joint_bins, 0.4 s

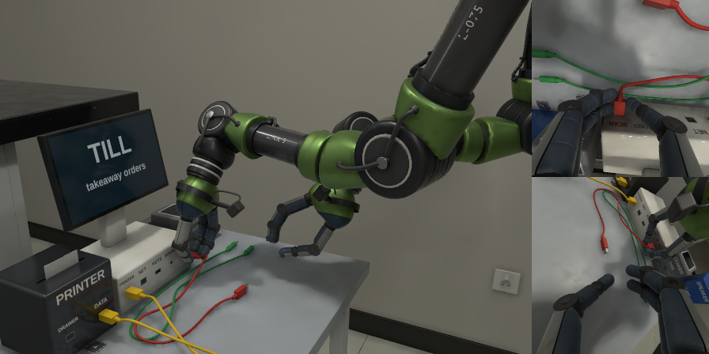R joints -36 -8 103 25 -77 27, 441 94 72, 64 46 -62, 76 -25 60, 16, tips 0 -17 146, 12 16 147, -12 16 147. L joints -16 17 77 -39 -95 -75, 588 153 45, 15 -3 -99, 1 100 -3, 13, tips 0 16 145, 12 -12 146, -12 -16 146. Torso joints 772. Base. Camera 97 821 461, 43 -84 -31, -89 -46 0

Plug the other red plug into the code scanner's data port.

128 128 127 128 128 128 32 128 128 128 128 128 128 128 128 128 128 129 127 128 128 128 48 128 130 128 128 126 128 128 127 128 128 128 128 128
